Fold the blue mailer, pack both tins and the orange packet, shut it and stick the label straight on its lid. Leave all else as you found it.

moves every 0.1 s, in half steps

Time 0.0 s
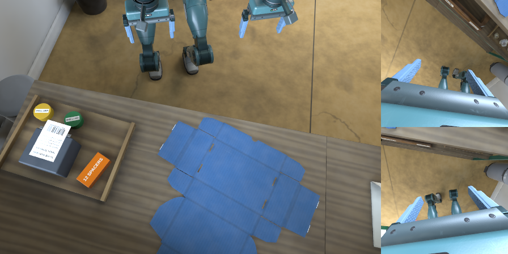C569 R475665386500600501402500482110e406621413 L558664392500600499402499482110e595623456

hold
B501501499
B503504498
B507508495
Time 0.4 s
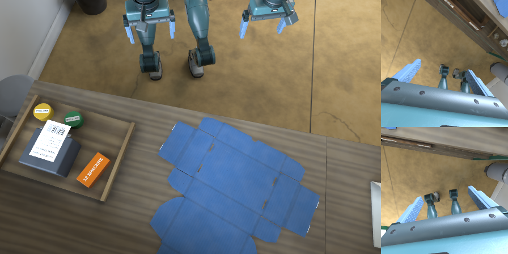C569 R475665385500600500402500483110e406621413 L559664391500600499402500483110e596623455

B511511493
B514515490
B516518488
B519522486
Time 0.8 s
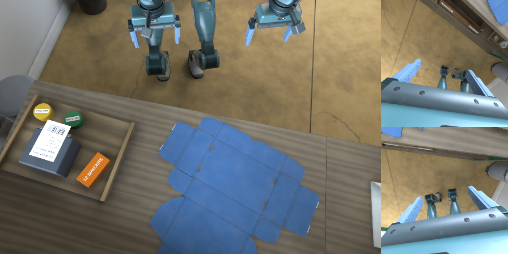C569 R479665381500600500401500485110e411621410 L562664384500600499401500485110e601623447

B522525485
B525527483
B528529481
B530531479
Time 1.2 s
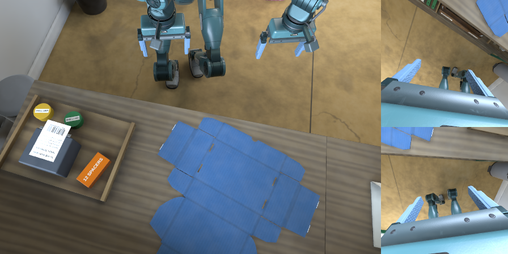C569 R486665372500600500400500491110e419621405 L569664371500600499400500491110e612623432

B531533478
B532535477
B533536477
B534536476
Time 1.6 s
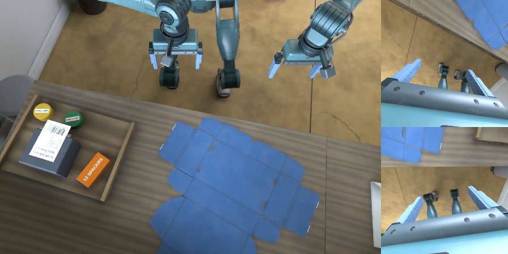C569 R495665359500600500400500498110e430621398 L578664351499600499400499499110e624623412

B534537476
B534537476
B534536476
B533536476
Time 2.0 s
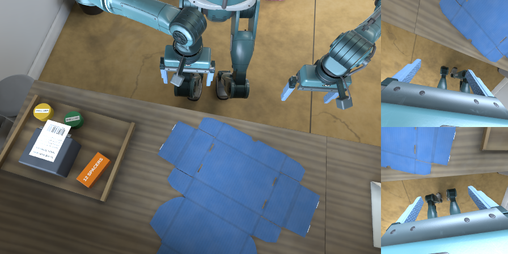C569 R502665346500600500400500506110e441621390 L585664332499600499400499506110e635623389

B532535477
B531533479
B529531480
B527529481
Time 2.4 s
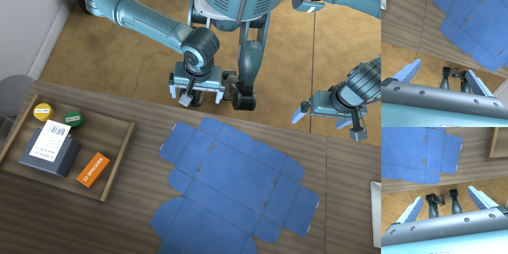C569 R508665334500600501401500513110e450621382 L590664314499600499401499513110e644623367

B525527482
B522524484
B519521486
B516518488
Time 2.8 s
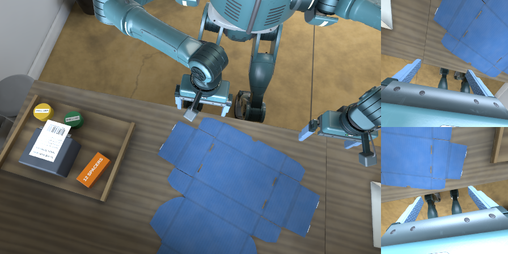C569 R512665325500600501402500517110e456621375 L592664302499600499402499517110e649623351

B513515491
B510511493
B507507495
B503504498
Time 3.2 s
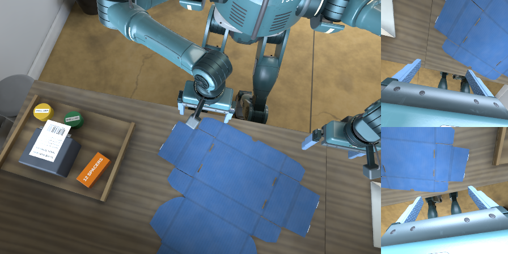C569 R513665321500600501402500519110e459621372 L593664296499600499402499519110e651623343

hold
hold
hold
hold
hold
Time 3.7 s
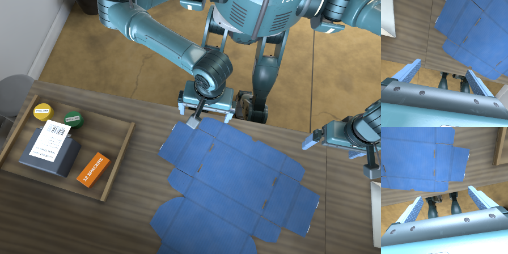C569 R514665321500600501402500519110e459621372 L594664297499600499402499519110e651623343

R496510493498500499486 L494510491499500502486
R490520486496500499473 L485522481497500503473
R487526483496500499500 L482528478497500503500
R489526482495500497473 L484526479497500503472
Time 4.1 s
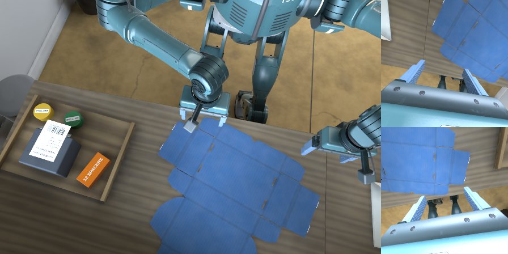C569 R512668319501600498402501519091e458624372 L591667294498600498402498519092e650624342

R489524484495500497500 L484524479495502504500
R489524484494500500477 L482524480495502504476
R489524484494500500500 L482526478497500503500
R489524484495500497481 L484526478497500505480
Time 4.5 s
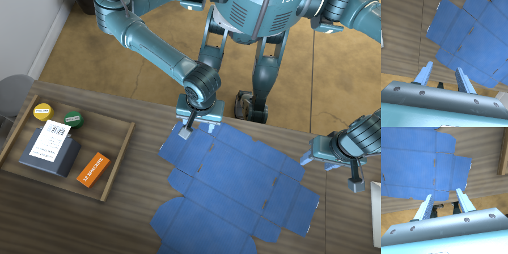C569 R510674316502600494402503519056e456627372 L588673289496600495402497520056e647627340

R488524485495500497500 L482526480497500505500
R489524482494500500481 L482524480495500504481
R489524484496500499500 L484524479495500504500
R489524484495500497481 L484526479497500503482
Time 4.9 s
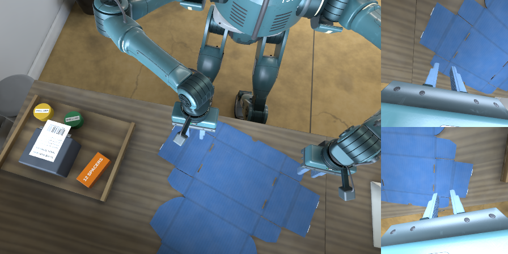C569 R507679312504599490402505519027e455630372 L584679284492599492402494520027e644630338

R487524483495500497500 L482526478497502503500
R489524482494500500482 L482524478495502504482
R489524484494500500500 L484524479495500504500e486506493
R490522486495500497500 L485524481497500503500
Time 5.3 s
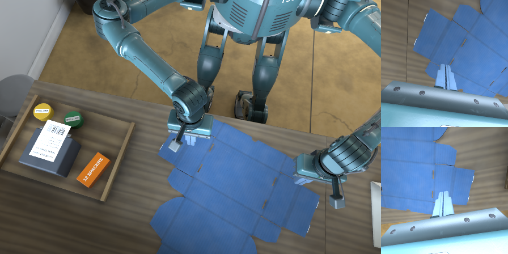C569 R505685308505599486402507518000e453633373 L580685279490599489403492521000e641633336

R493512489 L491514488
R499504496
hold
hold
